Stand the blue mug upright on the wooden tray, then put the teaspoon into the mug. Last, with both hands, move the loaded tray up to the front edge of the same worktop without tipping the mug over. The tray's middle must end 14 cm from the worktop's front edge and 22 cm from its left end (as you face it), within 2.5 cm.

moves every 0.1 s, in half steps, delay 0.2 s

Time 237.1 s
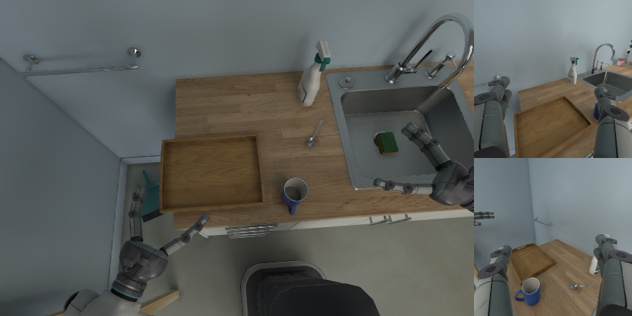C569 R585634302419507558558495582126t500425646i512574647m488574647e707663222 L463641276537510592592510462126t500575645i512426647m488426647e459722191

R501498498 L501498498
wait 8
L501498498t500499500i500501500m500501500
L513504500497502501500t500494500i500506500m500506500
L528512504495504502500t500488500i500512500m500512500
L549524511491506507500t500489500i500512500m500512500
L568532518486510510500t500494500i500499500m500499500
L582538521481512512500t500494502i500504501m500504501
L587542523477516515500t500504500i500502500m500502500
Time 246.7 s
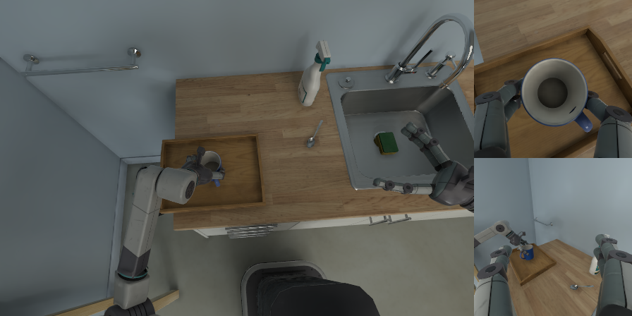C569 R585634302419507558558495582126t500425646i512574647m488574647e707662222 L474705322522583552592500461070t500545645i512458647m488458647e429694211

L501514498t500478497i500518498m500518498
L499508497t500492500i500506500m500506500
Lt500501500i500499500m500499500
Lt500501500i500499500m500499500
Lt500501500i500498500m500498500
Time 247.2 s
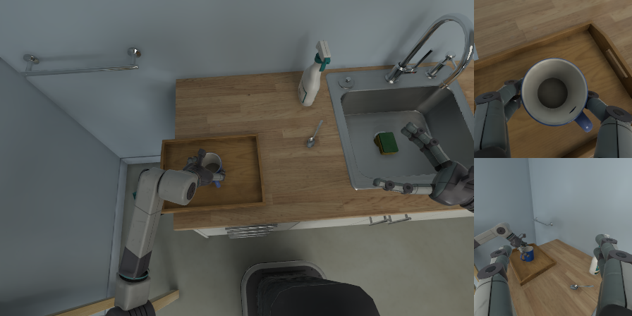C569 R585634302419507558558495582126t500425646i512574647m488574647e707662222 L475709322522583552592500461072t500546646i512458647m488457647e429694210

L501498498t500502500i500498500m500498500
Lt500505500i500493500m500494500
Lt500506500m500494500
Lt500503500m500495500
hold
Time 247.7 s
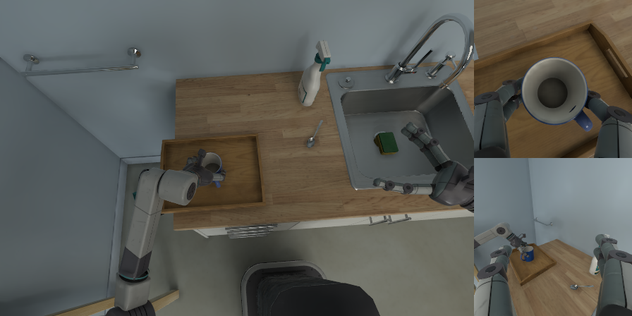C569 R585634302419507558558495582126t500425646i512574647m488574647e707662222 L475709322522583552592500461081t500551646i512452647m488453647e429694210

R501500498t500503500i500498500m500498500 L499494497i500498500m500498500
R499508508496504499500t500508500i500492500m500492500 L499482496t500505500i500493500m500493500
R497520520492506499500t500512500i500488500m500488500 L498466493
R495536537484512498500t500511500i500489500m500489500 L495444490
R494552551474518497500t500508499i500490499m500490499 L494424487501498498500t500493500i500503500m500503500e492482516
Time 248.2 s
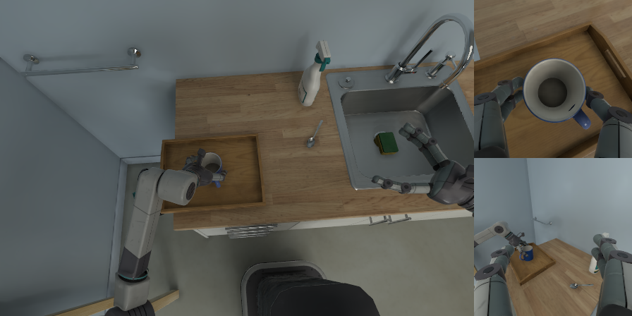C569 R585638306421510560560498580111t500435646i512563647m488563647e707662223 L474704321522583552592500461096t500557646i512444647m488444647e429693211

R494558564466526494500t500506500i500489500m500489500 L485412484503494499500t500487500i500509500m500509500e490478516
R491566571460530494500t500505500i500489500m500489500 L470416483500488500500t500487500i500511500m500511500e485472512
R489568572456532493500t500506500i500488500m500488500 L441458487500480500500i500511500m500511500e483478488
R489566571454534492500t500507500i500489496m500489496 L415504495500474500500t500497500i500511500m500511500e484492462
R489562566454534492500t500508500i500489491m500489491 L405532497502470501500t500498500i500511500m500511500e489500454
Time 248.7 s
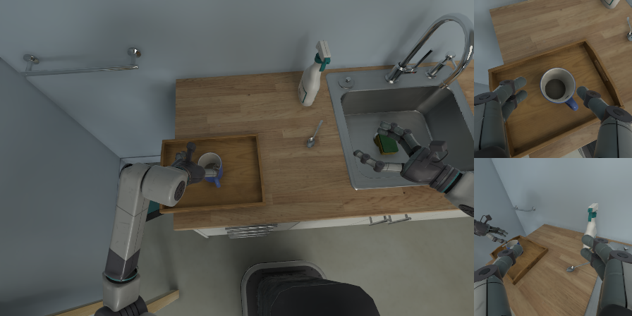C569 R583654323436533569576517562088t500444646i512549647m488549647e696674243 L467688318517582555595500470073t500544646i512454647m488454647e425687212

R489562566454536492500t500509500i500487485m500487485 L404538499502468501500t500496500i500512500m500512500e493504455
R489560566454536492500t500509497i500489488m500489488 L407544498503468499500t500493500i500511500m500510500e500508460
R491560565454534492500t500509493i500490493m500490493 L413546500502470501500t500489500i500505500m500505500e502512467
R491560567452534491500t500509489i500490497m500490497 L422550499502474501500t500498499i500502499m500502499e506512472
R491562567453534494500t500511487i500494499m500494499 L436552500500480500500t500489498i500510498m500510498e508514479
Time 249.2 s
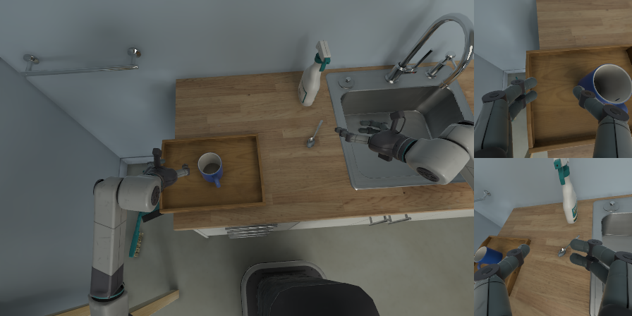C569 R580672341461566564592530525055t500458643i512530632m488530632e676677264 L441699318502581558600500498051t500537646i512469647m488469647e424688200

R491562567453534494500t500510490i500494499m500494499 L458546500t500496500i500502500m500502500e507514486
R493570566454534492500t500508495i500495500m500495500 L480536497501496503500t500493499i500505499m500504499
R495572562456534493500t500506498 L495518496t500500501i500497501m500497501
R494580557456534493500t500505500 L501502498
R494588551458532493500t500507500
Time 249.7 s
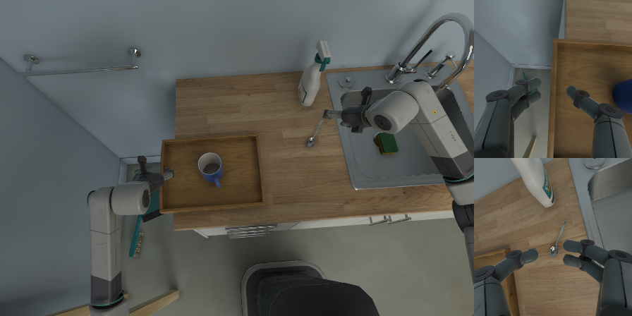C569 R578691359483591538595525483031t500472629i512520631m488520631e653673278 L431710319496581558600500507038t500529645i512474646m488474646e425692195

R494590545462528495500t500503499i500499499m500499499
R498592533466526494500t500501500i500499500m500499500
R500586523472522496500t500501500
R502570511482516498500t500505499i500496499m500496499
R502548501492508499500t500501500i500499500m500499500
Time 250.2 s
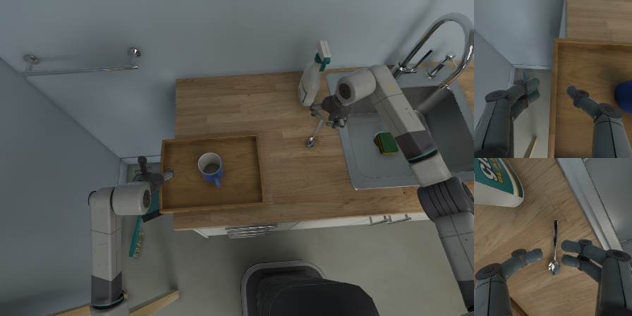C569 R576716370495600506588507453025t500477629i512519630m488519630e628667285 L431710319496581558600500507042t500530646i512472647m488471647e425692195

R504524499t500501500i500501500m500501500
R503508497t500500501
hold
R503498497
hold
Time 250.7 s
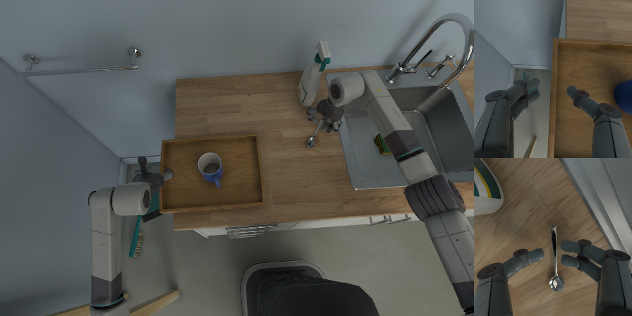C569 R576723370496600502586505449022t500479630i512519630m488519630e624666285 L431710319496581558600500507042t500530646i512472647m488471647e425692195

hold
R503496497
R506494496
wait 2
R501496496
hold
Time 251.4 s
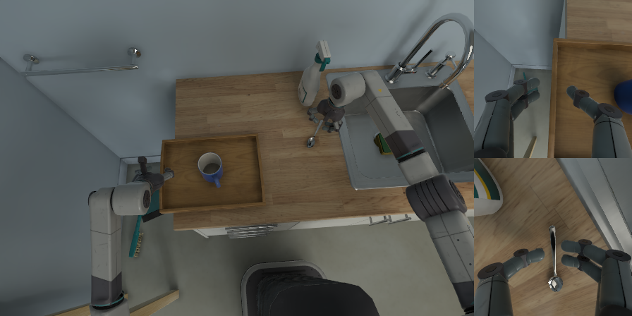C569 R577722370496600503586505449022t500480630i512519630m488519630e624667285 L431710319496581558600500507042t500530646i512472647m488471647e425692195

R501498496
R501502496500498500500
R501506496
R501508498500498500500
R499510497
R499508496500498500500
R502508494
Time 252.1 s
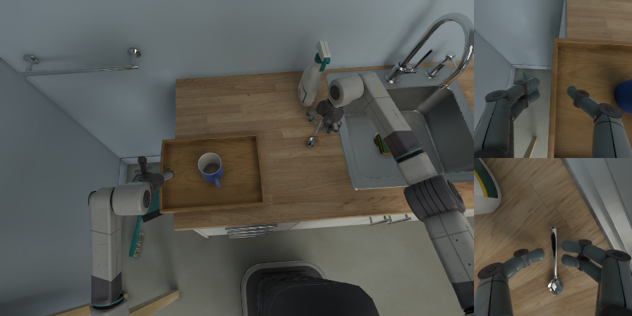C569 R576725370496600502587505451022t500480630i512519630m488519630e623667285 L431710319496581558600500507042t500530646i512472647m488471647e425692195

R503508497
R503510497
R503508497
R501508496
R501510496
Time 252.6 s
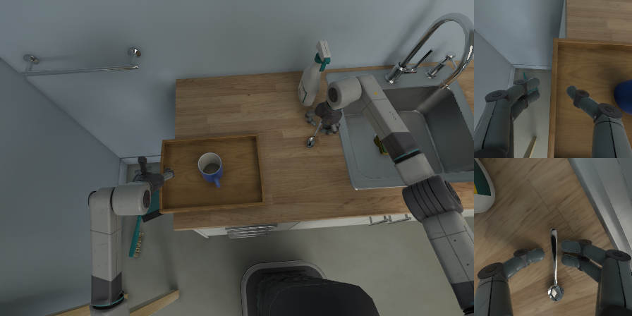C569 R576727370496600502587505451022t500480630i512519630m488519630e623667285 L431710319496581558600500507042t500530646i512472647m488471647e425692195

R503498497i500500501m500500501
hold
Ri500501502
R501498496
hold
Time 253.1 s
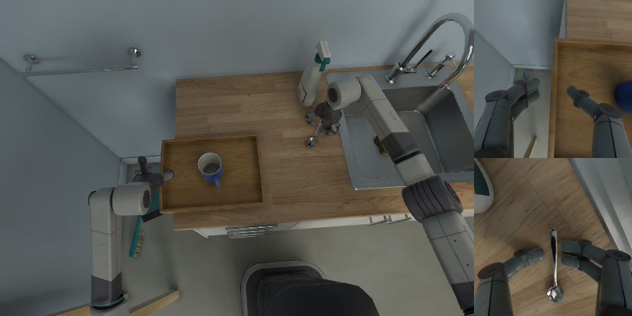C569 R576727370496600502587505451022t500480630i512519630m488519630e622667285 L431710319496581558600500507042t500530646i512472647m488471647e425692195

hold
Rt500502500i500499501m500499501
Rt500505500i500495500m500495500
Rt500505500
Rt500504500i500495500m500495500
Rt500503500i500495500m500495500
Rt500503500i500495500m500495500
Rt500503500i500495500m500495500
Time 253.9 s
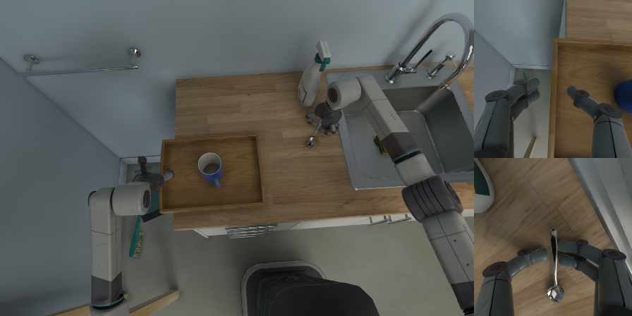C569 R576727370496600502587505451011t500485630i512513630m488513630e623667285 L431710319496581558600500507042t500530646i512472647m488471647e425692195

Rt500504499i500496500m500495500
Rt500504499i500496500m500495500
Rt500500499i500499500m500500499
Rt500502498i500499499m500499499
Ri500498499
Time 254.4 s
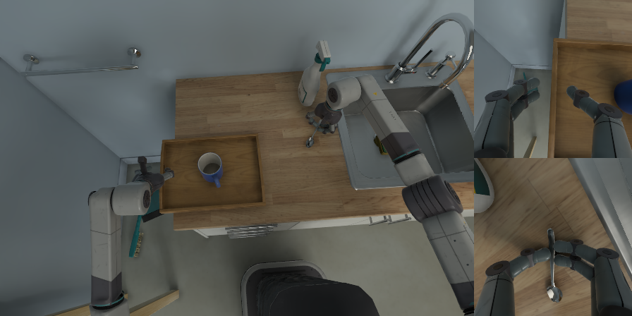C569 R576727370496600502587505451003t500488630i512509631m488508631e623667285 L431710319496581558600500507042t500530646i512472647m488471647e425692195

Rt500503499m500498499
R503494497
R503488497i500497499
R503480497m500497499
R501476496t500504498i500497499
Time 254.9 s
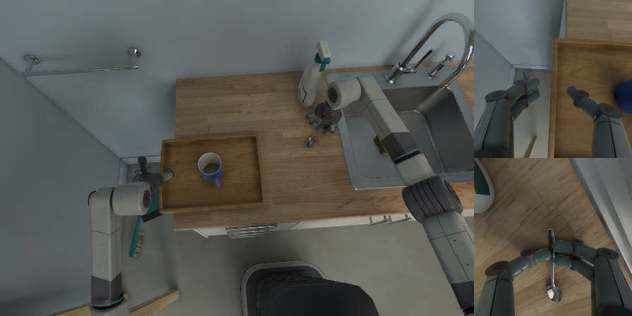C569 R576727370496600502587505451002t500489629i512508630m488508630e623667285 L431710319496581558600500507042t500530646i512472647m488471647e425692195

R501472496i500497498m500497499
R503470497t500506496i500496498
R503472497m500497499
R503476497
R501484496i500497499
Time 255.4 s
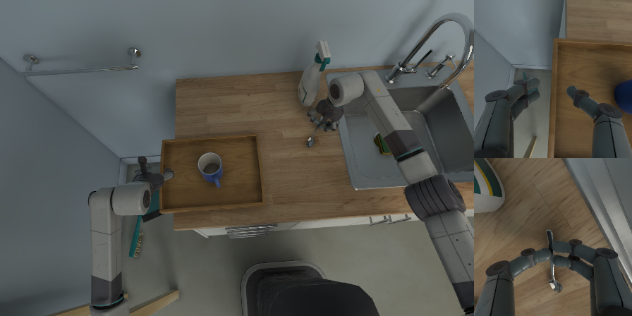C569 R576721370496600502587505451001t500489630i512507629m488506630e624665285 L431710319496581558600500507042t500530646i512472647m488471647e425692195

hold
R501496496
hold
hold
R498486493t500505496i500498500m500498499
R491472490m500499500
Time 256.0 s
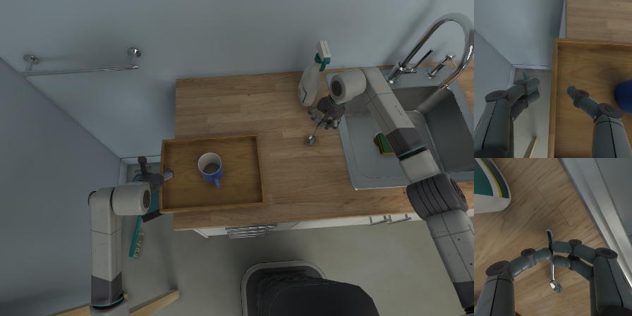C569 R576719370496600502587505451001t500488630i512507629m488506630e624664285 L431710319496581558600500507042t500530646i512472647m488471647e425692195

R479452488504496501500t500505497
R469436485508492501500
R463418480514486503500
R457410478518482504500i500498500
R452410474522478504500
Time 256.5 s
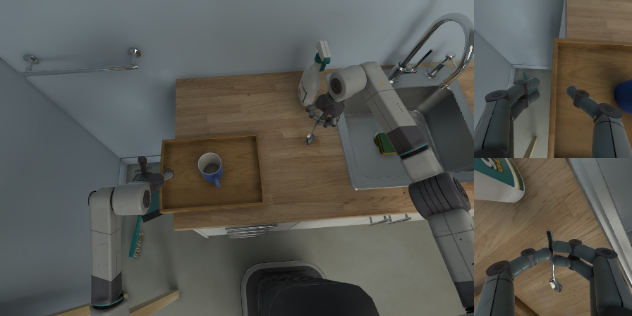C569 R570708368495600506589507455001t500489630i512507630m488506630e626662286 L431710319496581558600500507042t500530646i512472647m488471647e425692195

R446412472525474503500e504492501
R440416472526472503500e497494501
R436422470526472505500
R427426467530468506500i500498500
R424436464530468505500
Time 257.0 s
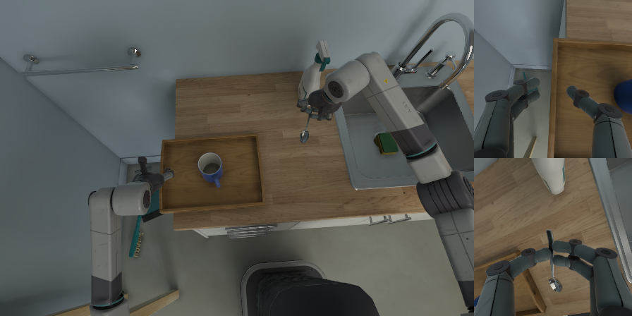C569 R555686362488596526596517479001t500489630i512507630m488507630e628660286 L431710319496581558600500507042t500530646i512472647m488471647e425692195

R418448462530468505500
R414456460530468505500
R412466460532466505500e477510498
R412472460531466507500e478514496
R409482458531466507500e476516496
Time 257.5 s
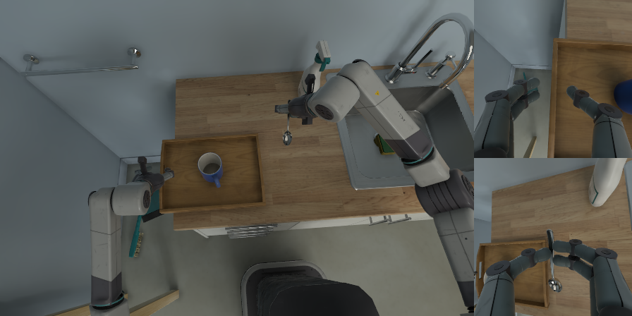C569 R533671353474585546596522514001t500489630i512508630m488507631e625660286 L431710319496581558600500507042t500530646i512472647m488471647e425692195

R406488460532468505500e472514496
R406496460532468505500e468516495
R405498457530468506500e466516494
R406500460530470506500e464514493
R408500460528472506500e460512492
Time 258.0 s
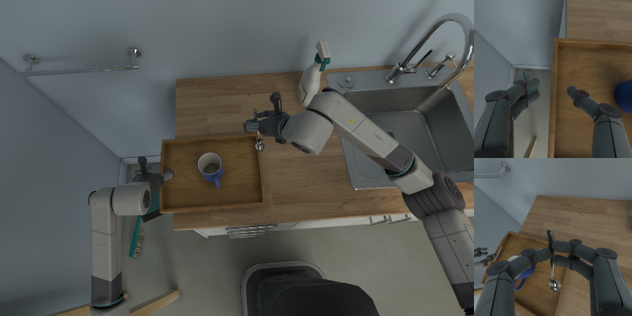C569 R504668341452566557584517551001t500489630i512508631m488507631e617663285 L431710319496581559600500507042t500530646i512472647m488471647e425691195

R406498460526472505500e454508492
R410498461524474504500e453506489
R416500463522478504500
R421498465519480505500
R442506473514486503500
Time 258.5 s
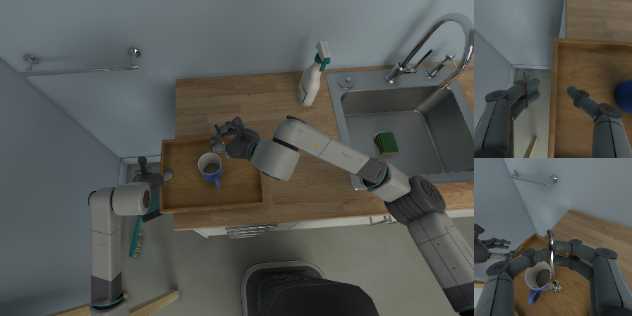C569 R478668331436551557568505573001t500489630i512508631m488507631e606665283 L431710319496581558600500507042t500530646i512472647m488471647e425691195

R464508483510490502500
R483506489
hold
R503498497
hold
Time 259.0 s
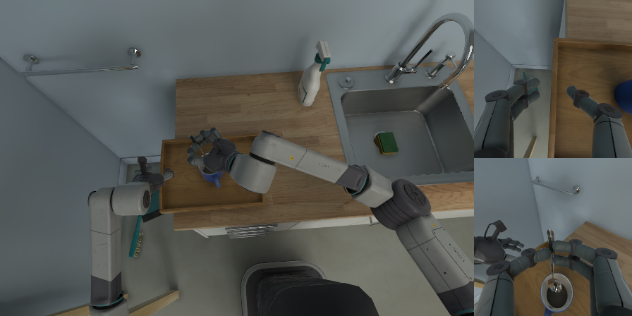C569 R468670327431546556562499578001t500489630i512508631m488507631e600665281 L431710319496581558600500507042t500530646i512472647m488471647e425691195

hold
R503508499
R502524501
R502542501
R503554499
R503562497
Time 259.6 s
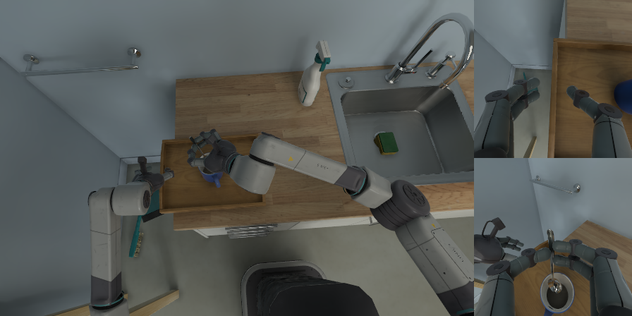C569 R468674328431546556562500578001t500489630i512508631m488507631e601668280 L431710319496581558600500507042t500530646i512472647m488471647e425691195

R503564497
R503560497e500534489
R503552497e498532489
R503540497
R503526499t500504497i500498499
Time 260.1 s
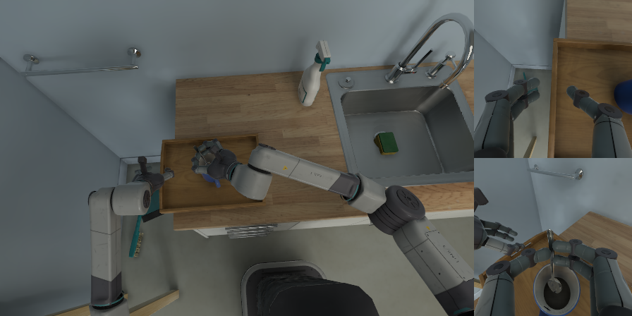C569 R468692328431546556562500578001t500489630i512508631m488507631e602677278 L431710319496581558600500507042t500530646i512472647m488471647e425692195

R503514497t500502499i500499500m500499500
Rt500499500i500501500m500501500
hold
R503496499t500498500i500502500m500502500
Rt500497500i500504500m500505500
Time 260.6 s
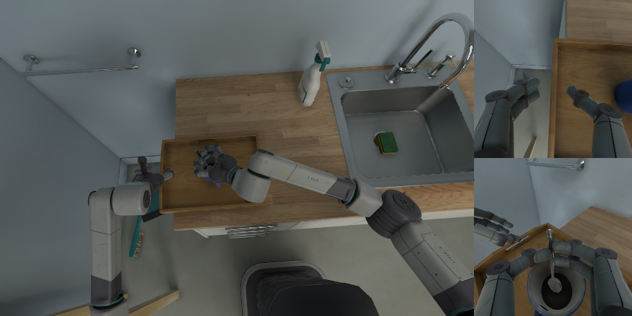C569 R469697328431546556562500578002t500488631i512508631m488507631e602678277 L431710319496581558600500507042t500530646i512472647m488471647e425692195

Rt500493499i500508500m500509500
Rt500495499
Ri500505500
hold
hold
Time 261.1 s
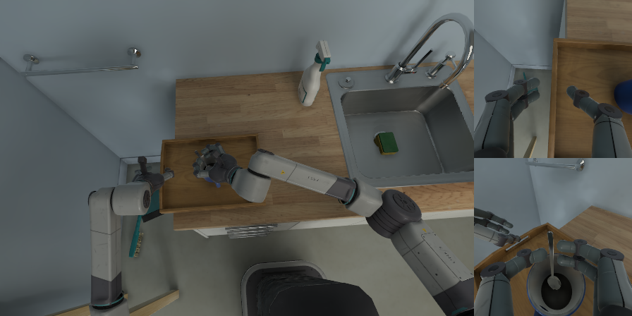C569 R469697328431546556562500578016t500482630i512515631m488515631e602678277 L431710319496581558600500507042t500530646i512472647m488471647e425692195

hold
Ri500501500m500501500
R509490493t500496500i500504500m500504500
R520478486m500504500
R541464481
R561454479t500499500i500501500m500501500
R578450486494510498500t500495500i500506500m500506500
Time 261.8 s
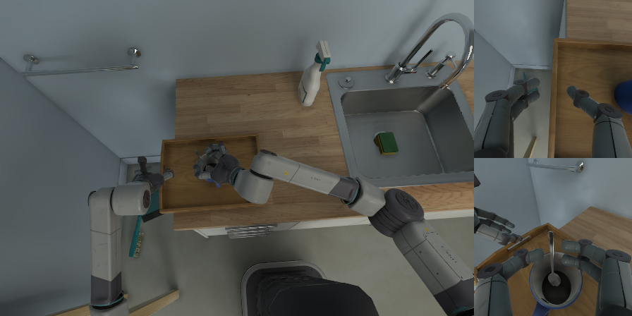C569 R473693326430546556562500578025t500478629i512520631m488520631e607678279 L431710319496581558600500507042t500530646i512472647m488471647e425692195

R589454494488524493500t500492501i500509500m500509500
R590476499481538489500
R589502500477546487500t500496500
R578528501475550487500e504462512
R573544503473552486500e495448515
